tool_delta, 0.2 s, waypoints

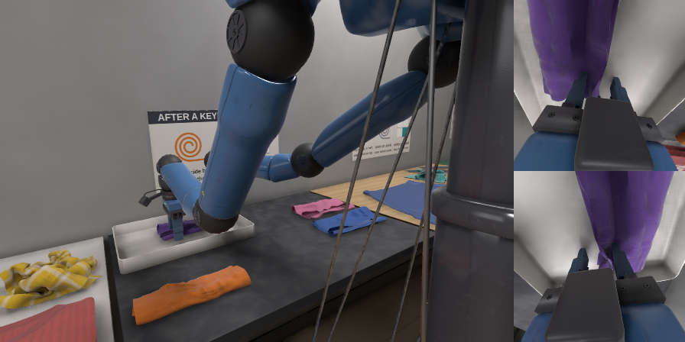R -149 364 905, -2 100 4, -51 -4 86, 46. L -276 364 829, -2 100 4, 51 4 -86, 46. Base. Camera 388, -1 20 98, 100 4 0

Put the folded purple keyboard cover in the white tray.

R500491496498500500500 L500509496502500500500 B500500500
